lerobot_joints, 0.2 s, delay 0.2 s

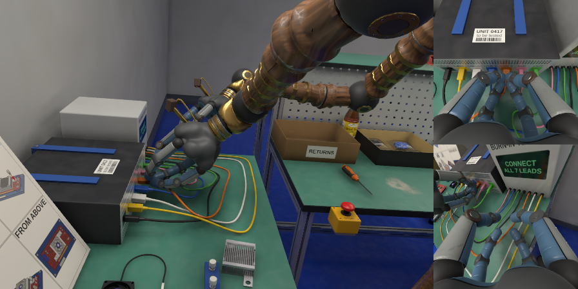R joints 98 43 -90 101 85 -57 109, 672 -433 60, 63 54 -56, -18 -59 -78, 36, tips 0 -28 179, 28 0 179, 0 27 179, -27 0 179. L joints -9 89 -125 82 -141 64 70, 769 -223 59, 74 -7 -67, 41 -75 52, 7, tips 0 12 179, 13 0 179, 1 -14 180, -14 0 180. Torso joints 342. Camera 745 492 454, -15 -91 -39, -99 13 8
{"right_j1.pos": 97.9, "right_j2.pos": 43.3, "right_j3.pos": -89.8, "right_j4.pos": 100.7, "right_j5.pos": 84.5, "right_j6.pos": -57.3, "right_j7.pos": 109.5, "right_grip.pos": 18, "right_thumb_x.pos": 0.0, "right_thumb_y.pos": -27.9, "right_thumb_z.pos": 179.1, "right_index_x.pos": 27.5, "right_index_y.pos": 0.0, "right_index_z.pos": 179.0, "right_middle_x.pos": 0.0, "right_middle_y.pos": 27.5, "right_middle_z.pos": 179.0, "right_ring_x.pos": -27.5, "right_ring_y.pos": 0.0, "right_ring_z.pos": 178.9, "left_j1.pos": -8.9, "left_j2.pos": 88.8, "left_j3.pos": -125.3, "left_j4.pos": 82.2, "left_j5.pos": -141.4, "left_j6.pos": 63.9, "left_j7.pos": 69.9, "left_grip.pos": 4, "left_thumb_x.pos": 0.0, "left_thumb_y.pos": 12.5, "left_thumb_z.pos": 179.1, "left_index_x.pos": 12.9, "left_index_y.pos": 0.0, "left_index_z.pos": 179.3, "left_middle_x.pos": 0.9, "left_middle_y.pos": -14.2, "left_middle_z.pos": 180.2, "left_ring_x.pos": -14.1, "left_ring_y.pos": 0.4, "left_ring_z.pos": 180.0, "t1.pos": 342.2}

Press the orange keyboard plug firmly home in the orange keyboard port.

{"right_j1.pos": 97.8, "right_j2.pos": 43.3, "right_j3.pos": -89.8, "right_j4.pos": 100.6, "right_j5.pos": 84.6, "right_j6.pos": -57.3, "right_j7.pos": 109.4, "right_grip.pos": 18, "right_thumb_x.pos": 0.0, "right_thumb_y.pos": -27.8, "right_thumb_z.pos": 179.1, "right_index_x.pos": 27.9, "right_index_y.pos": 0.0, "right_index_z.pos": 179.1, "right_middle_x.pos": 0.0, "right_middle_y.pos": 27.9, "right_middle_z.pos": 179.1, "right_ring_x.pos": -27.8, "right_ring_y.pos": 0.0, "right_ring_z.pos": 179.1, "left_j1.pos": -9.0, "left_j2.pos": 88.7, "left_j3.pos": -125.3, "left_j4.pos": 81.2, "left_j5.pos": -141.3, "left_j6.pos": 63.3, "left_j7.pos": 69.4, "left_grip.pos": 0, "left_thumb_x.pos": 0.0, "left_thumb_y.pos": 11.8, "left_thumb_z.pos": 178.8, "left_index_x.pos": 12.1, "left_index_y.pos": 0.2, "left_index_z.pos": 179.3, "left_middle_x.pos": -1.1, "left_middle_y.pos": -8.2, "left_middle_z.pos": 177.2, "left_ring_x.pos": -8.0, "left_ring_y.pos": -1.7, "left_ring_z.pos": 177.0, "t1.pos": 342.2}
